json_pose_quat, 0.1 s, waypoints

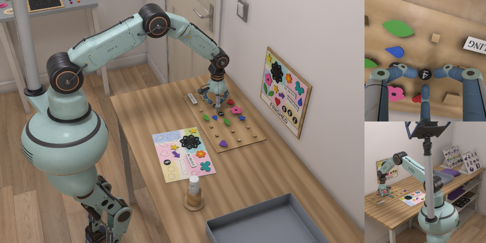R 581 -183 823, 0 0 -100, 57 82 0, 34, tips 0 -25 133, 22 13 133, -22 13 133. Base. Camera -444 -1228 1968, 47 60 -65, 78 -63 -1
{"arm": {"position": [0.581, -0.183, 0.823], "rotation": [0.002, 0.299, 0.954, 0.001], "gripper": 0.034, "thumb": [0.000, -0.025, 0.133], "index": [0.022, 0.013, 0.133], "middle": [-0.022, 0.013, 0.133]}, "base": [0.000, 0.000, 0.000]}

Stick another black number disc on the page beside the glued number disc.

{"arm": {"position": [0.581, -0.183, 0.815], "rotation": [0.003, 0.302, 0.953, 0.001], "index": [0.021, 0.012, 0.133]}, "base": [-0.001, 0.000, 0.000]}
